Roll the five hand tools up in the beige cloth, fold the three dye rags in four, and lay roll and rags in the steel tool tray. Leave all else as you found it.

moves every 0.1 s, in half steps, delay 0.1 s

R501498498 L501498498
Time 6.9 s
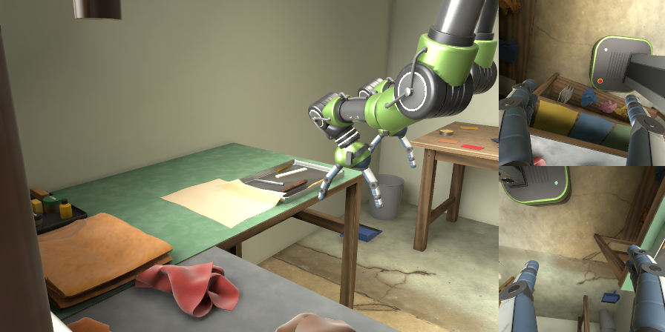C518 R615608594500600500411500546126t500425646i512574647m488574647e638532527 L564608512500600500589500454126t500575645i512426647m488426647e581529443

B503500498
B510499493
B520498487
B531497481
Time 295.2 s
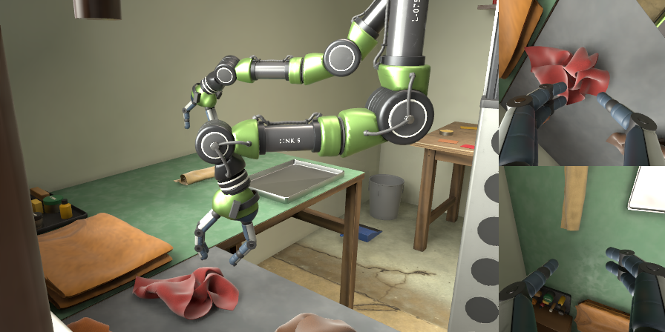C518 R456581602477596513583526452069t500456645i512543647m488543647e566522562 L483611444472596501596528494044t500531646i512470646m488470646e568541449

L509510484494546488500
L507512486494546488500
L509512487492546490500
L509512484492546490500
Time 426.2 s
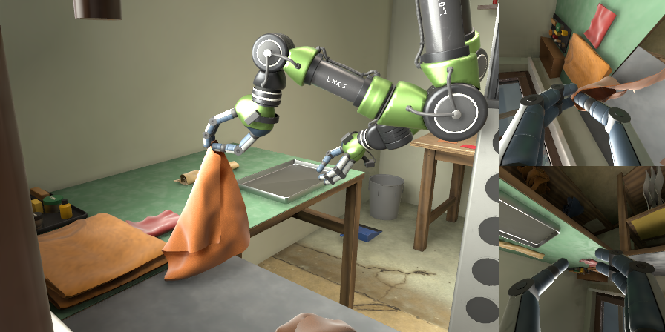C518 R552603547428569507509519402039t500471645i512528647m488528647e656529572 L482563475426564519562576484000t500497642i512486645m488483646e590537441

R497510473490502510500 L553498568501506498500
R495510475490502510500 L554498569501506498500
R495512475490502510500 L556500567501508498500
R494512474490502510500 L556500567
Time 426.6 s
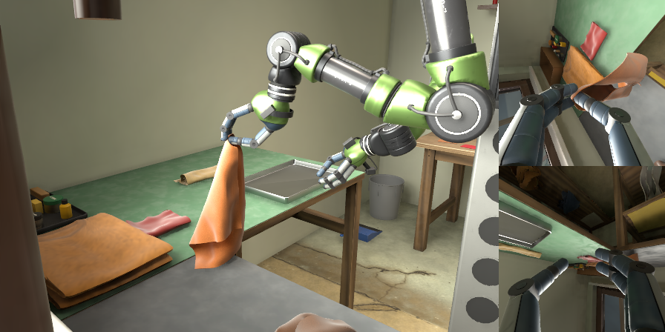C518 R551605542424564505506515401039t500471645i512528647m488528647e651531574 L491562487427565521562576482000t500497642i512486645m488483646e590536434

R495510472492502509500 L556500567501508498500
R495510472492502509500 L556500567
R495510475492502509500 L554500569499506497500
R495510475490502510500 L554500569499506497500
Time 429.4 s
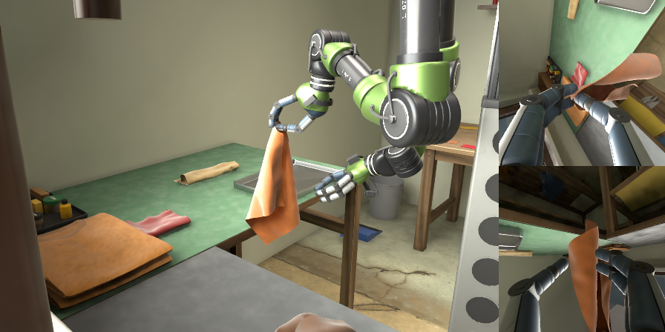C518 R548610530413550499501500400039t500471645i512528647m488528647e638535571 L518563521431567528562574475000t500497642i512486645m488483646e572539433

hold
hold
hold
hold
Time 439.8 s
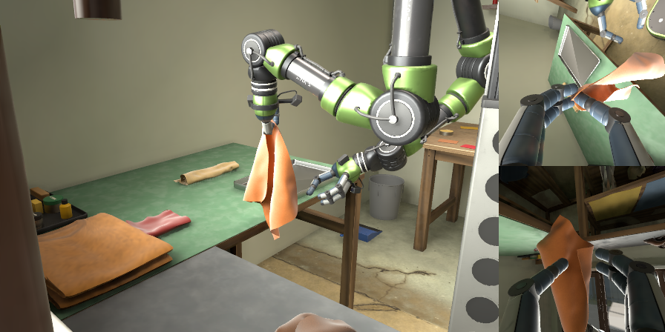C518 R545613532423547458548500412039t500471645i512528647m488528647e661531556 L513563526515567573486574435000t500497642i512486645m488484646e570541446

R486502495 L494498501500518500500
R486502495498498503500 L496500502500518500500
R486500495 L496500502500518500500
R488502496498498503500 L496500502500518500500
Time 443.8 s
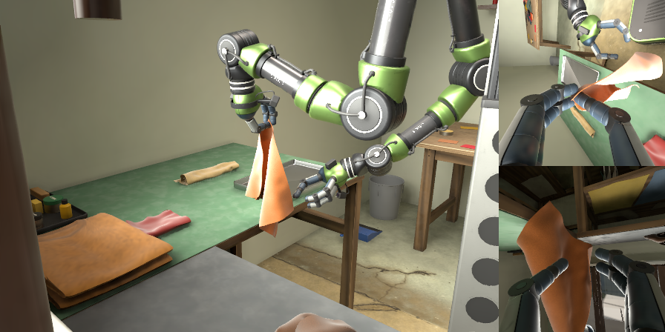C518 R537614530422541452553500415039t500471645i512528647m488528647e653534550 L510563528542567562463575445000t500497642i512486645m488484646e559540455

hold
hold
hold
hold
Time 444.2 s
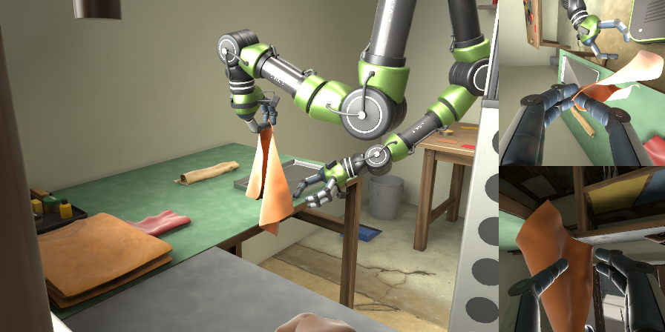C518 R537614530422541452553500415039t500471645i512528647m488528647e653534550 L510563528542567562463575445000t500497642i512486645m488484646e559540455

hold
hold
hold
hold
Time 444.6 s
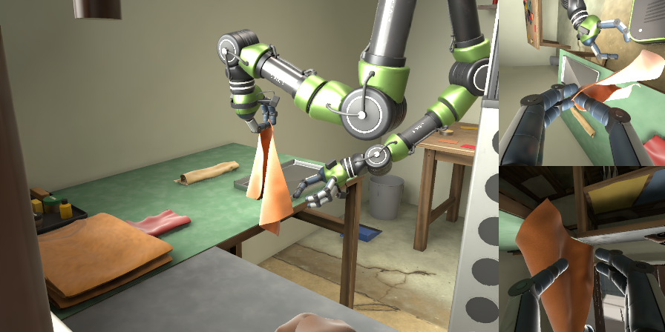C518 R537614530422541452553500415039t500471645i512528647m488528647e653534550 L510563528542567562463575445000t500497642i512486645m488484646e559540455

hold
hold
hold
hold
hold
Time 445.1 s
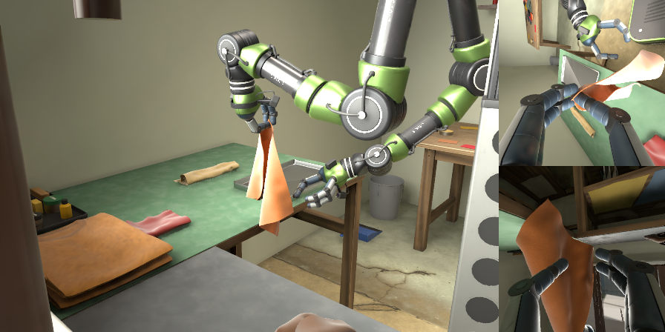C518 R537614530422541452553500415039t500471645i512528647m488528647e653534550 L510563528542567562463575445000t500497642i512486645m488484646e559540455

hold
hold
hold
hold
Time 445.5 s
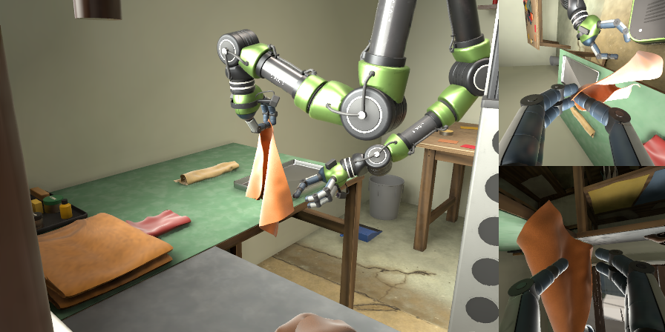C518 R537614530422541452553500415039t500471645i512528647m488528647e653534550 L510563528542567562463575445000t500497642i512486645m488484646e559540455

hold
hold
hold
hold
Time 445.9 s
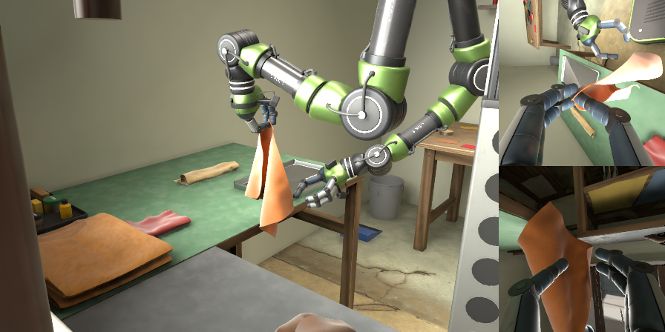C518 R537614530422541452553500415039t500471645i512528647m488528647e653534550 L510563528542567562463575445000t500497642i512486645m488484646e559540455

hold
hold
hold
hold
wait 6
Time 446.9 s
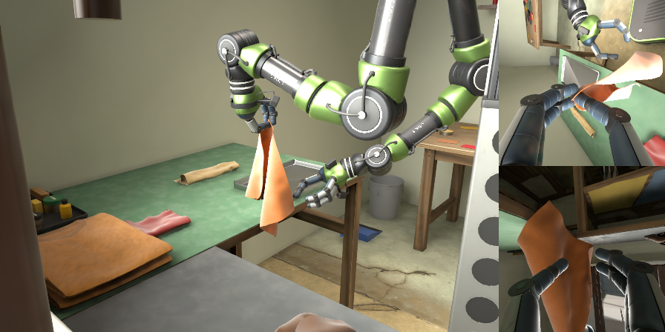C518 R537614530422541452553500415039t500471645i512528647m488528647e653534550 L510563528542567562463575445000t500497642i512486645m488484646e559540455

hold
hold
hold
hold
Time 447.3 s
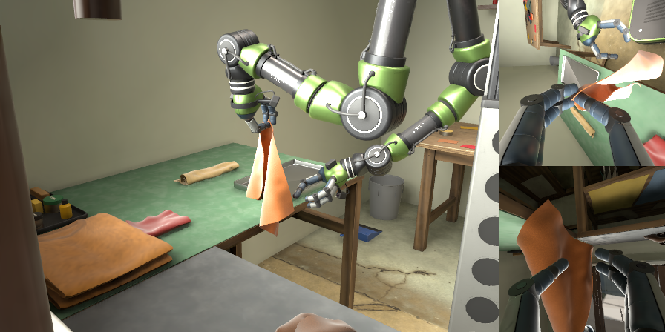C518 R537614530422541452553500415039t500471645i512528647m488528647e653534550 L510563528542567562463575445000t500497642i512486645m488484646e559540455

hold
hold
hold
hold
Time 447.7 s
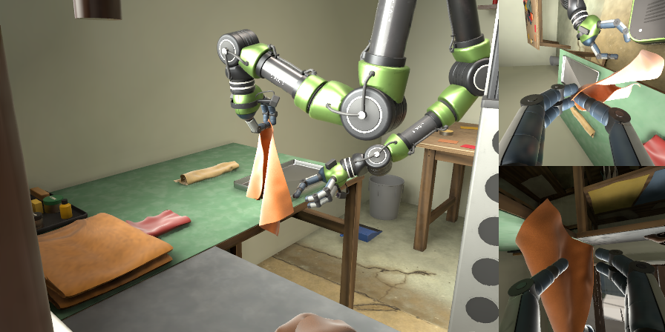C518 R537614530422541452553500415039t500471645i512528647m488528647e653534550 L510563528542567562463575445000t500497642i512486645m488484646e559540455

hold
R499498497
R496500492
R491500484500498500500
R486502478
R482502473500496500500
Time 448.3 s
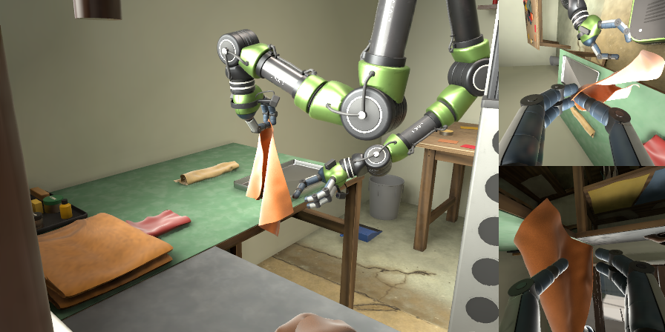C518 R536614529422541452553500415039t500471645i512528647m488528647e652535550 L510563528542567562463575445000t500497642i512486645m488484646e559540455

R479502471500496500500
R479502471
R477502470500496500500
R477500470
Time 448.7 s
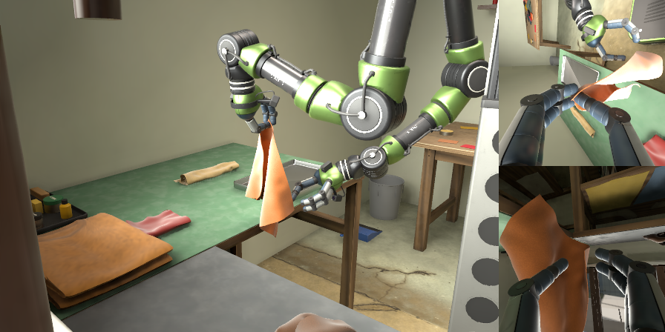C518 R532615524423541450555500416039t500471645i512528647m488528647e649536552 L510563528542567562463575445000t500497642i512486645m488484646e559540455

R477502470
R476502471
R478502472
R482500480
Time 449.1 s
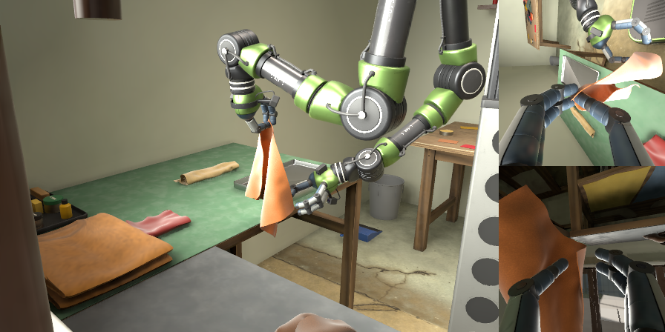C518 R528615520424540449556500417039t500471645i512528647m488528647e644537553 L510563528542567562463575445000t500497642i512486645m488484646e559540455

R489500485
hold
hold
hold
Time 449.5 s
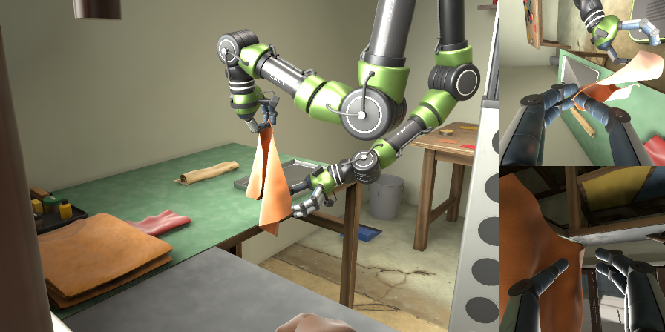C518 R526616517424541449556500417039t500471645i512528647m488528647e641538553 L510563528542567562463575445000t500497642i512486645m488484646e559540454

hold
hold
L501500498
Rt500505500i500495500m500495500
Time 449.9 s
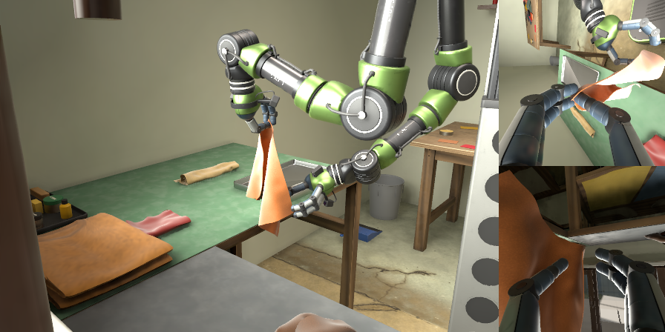C518 R526616517424541449556500417039t500471645i512528647m488528647e641538553 L510563528542567562463575445000t500497642i512486645m488484646e559540454

hold
Rt500505500i500495500m500495500
Rt500505500i500495500m500495500
Rt500505500i500495500m500495500
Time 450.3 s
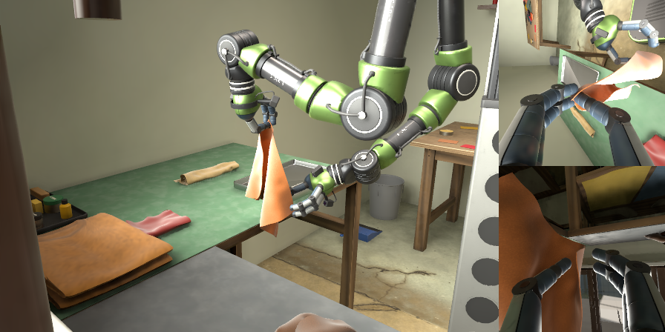C518 R526616517424541449556500417029t500476645i512523647m488523647e641538553 L510563528542567562463575445000t500497642i512486645m488484646e559540454

Rt500505500i500495500m500495500
Rt500505500i500495500m500495500
Rt500505500i500495500m500495500
Rt500505500i500495500m500495500
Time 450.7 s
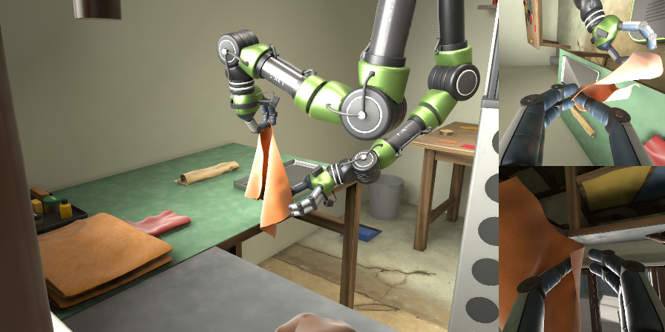C518 R526616517424541449556500417018t500482645i512517647m488517647e641538553 L510563528542567562463575445000t500497642i512486645m488484646e559540454

Rt500505500i500495500m500495500
Rt500505500i500495500m500495500
Rt500505500i500495500m500495500
Rt500505500i500495500m500495500
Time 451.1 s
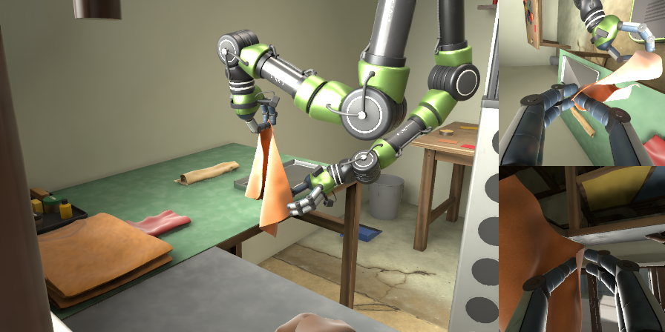C518 R526616517424541449556500417006t500488645i512511647m488512647e641538553 L510563528542567562463575445000t500497642i512486645m488484646e559540454

Rt500505500i500495500m500495500
Rt500505500i500495500m500495500
Rt500505500i500494500m500494500
Rt500506499i500494499m500494499
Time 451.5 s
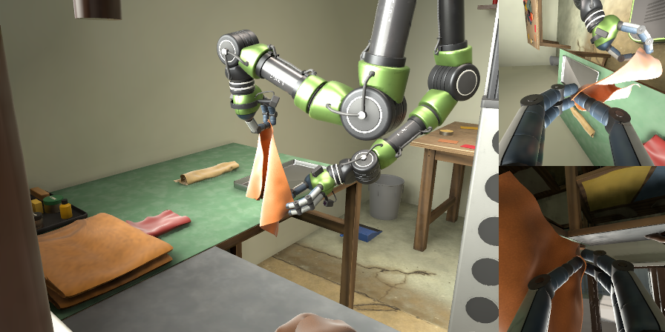C518 R526616517424541449556500417000t500493646i512507647m488507647e641538553 L510563528542567562463575445000t500497642i512486645m488484646e559540454

Rt500503499i500497499m500497499
Rt500509496i500492497m500493497
Rt500514493i500488494m500488494
Rt500518491i500485493m500485493
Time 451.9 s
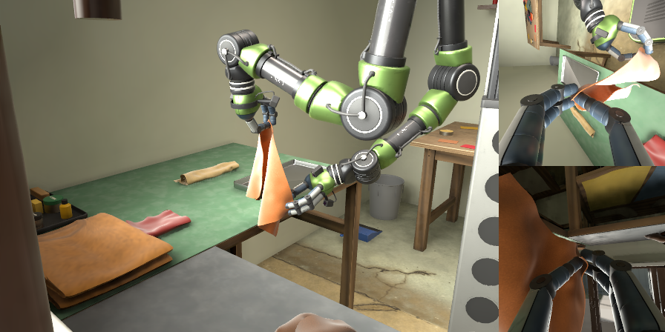C518 R526616517424541449556500417000t500494646i512506648m488506648e641538553 L510563528542567562463575445000t500497642i512486645m488484646e559540454

hold
hold
hold
hold
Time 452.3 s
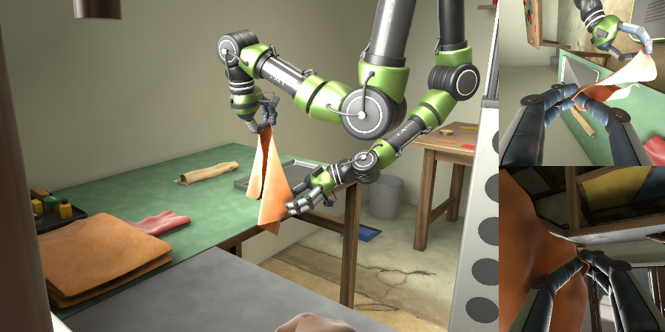C518 R526616517424541449556500417000t500495646i512505647m488505647e641538553 L510563528542567562463575445000t500497642i512486645m488484646e559540454

hold
hold
hold
hold
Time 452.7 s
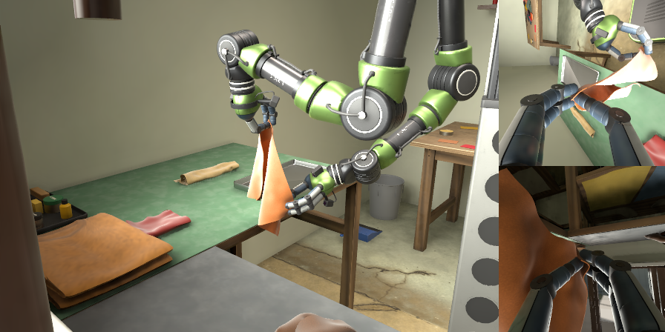C518 R526616517424541449556500417000t500495646i512505647m488505647e641538553 L510563528542567562463575445000t500497642i512486645m488484646e559540454

hold
hold
hold
hold
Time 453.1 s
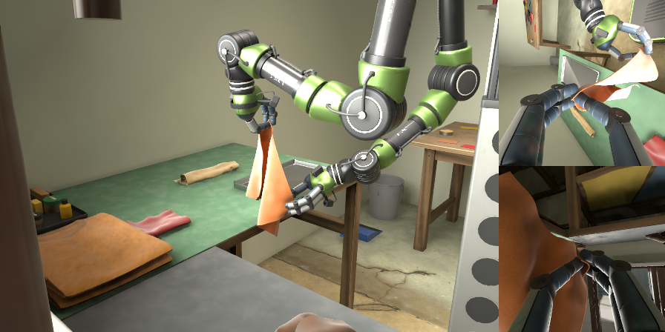C518 R526616517424541449556500417000t500495646i512505647m488505647e641538553 L510563528542567562463575445000t500497642i512486645m488484646e559540454

hold
hold
hold
hold
hold
